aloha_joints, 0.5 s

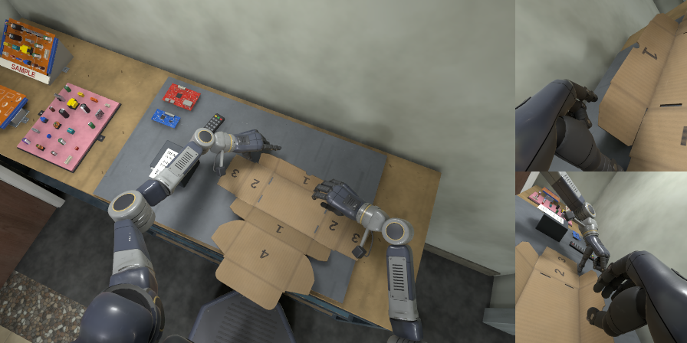R joints 47 48 -66 82 99 -60 -60, 536 -71 1010, 16 48 -86, 28 82 50, 21, tips 15 29 124, 21 65 125, 4 65 125, -12 65 122, -28 67 109. L joints 36 62 -82 41 134 -48 -89, 663 158 910, 25 -37 -89, -47 76 -45, 67, tips 12 7 124, 15 -106 124, 7 -44 75, -10 -40 66, -21 -39 60. Torso joints 643. Base. Camera 196 -1 1949, 35 14 -93, 37 -93 0
[0.629, 1.083, -1.435, 0.716, 2.344, -0.842, -1.555, 0.70, 0.012, 0.007, 0.124, 0.015, -0.106, 0.124, 0.007, -0.044, 0.075, -0.010, -0.040, 0.066, -0.021, -0.039, 0.060, 0.821, 0.845, -1.156, 1.428, 1.735, -1.055, -1.055, 0.22, 0.015, 0.029, 0.124, 0.021, 0.065, 0.125, 0.004, 0.065, 0.125, -0.012, 0.065, 0.122, -0.028, 0.067, 0.109, 0.643, 0.000, 0.000, 0.000]

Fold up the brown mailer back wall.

[0.794, 1.046, -1.509, 0.922, 2.292, -0.796, -1.502, 0.81, 0.020, 0.018, 0.121, 0.015, -0.106, 0.124, 0.007, -0.044, 0.075, -0.010, -0.040, 0.066, -0.021, -0.039, 0.060, 0.820, 0.845, -1.156, 1.427, 1.734, -1.054, -1.055, 0.22, 0.015, 0.028, 0.124, 0.021, 0.065, 0.125, 0.004, 0.065, 0.126, -0.012, 0.066, 0.122, -0.028, 0.067, 0.109, 0.644, 0.000, 0.000, 0.000]
